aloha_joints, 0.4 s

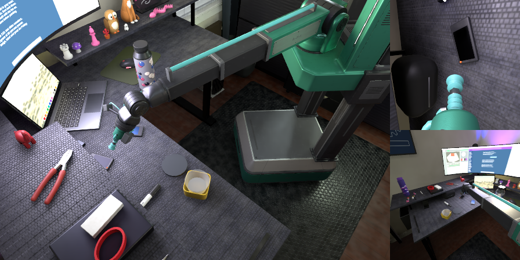R joints -30 86 181 181 0 -47 58, 885 476 93, 54 31 -78, -32 -78 -54, 40. Torso joints 522. Camera 620 1021 838, -3 -63 -77, -100 4 0
[-0.518, 1.496, 0.181, 0.181, 0.004, -0.817, 1.016, 1.00, 0.522]

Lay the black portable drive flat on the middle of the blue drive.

[-0.487, 1.509, 0.215, 0.215, 0.002, -1.085, 1.020, 1.00, 0.522]
